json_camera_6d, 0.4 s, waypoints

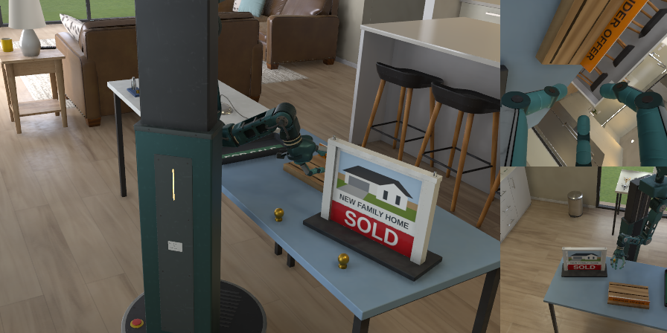R 248 -22 1830, 74 29 61, 38 -92 -3, 50, tips 0 -33 152, 29 17 152, -29 17 152. Base. Camera 890, 3 -91 -41
{"arm": {"position": [0.248, -0.022, 1.830], "rotation": [-0.553, -0.253, 0.794, 0.385, -0.923, -0.026], "gripper": 0.050, "thumb": [0.000, -0.033, 0.152], "index": [0.029, 0.017, 0.152], "middle": [-0.029, 0.017, 0.152]}, "base": [0.000, 0.000, 0.000]}

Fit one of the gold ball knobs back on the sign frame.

{"arm": {"position": [0.170, 0.033, 1.793], "rotation": [-0.835, -0.079, 0.544, 0.284, -0.910, 0.303], "gripper": 0.050, "thumb": [0.000, -0.033, 0.152], "index": [0.029, 0.016, 0.152], "middle": [-0.029, 0.016, 0.152]}, "base": [0.000, 0.000, 0.001]}
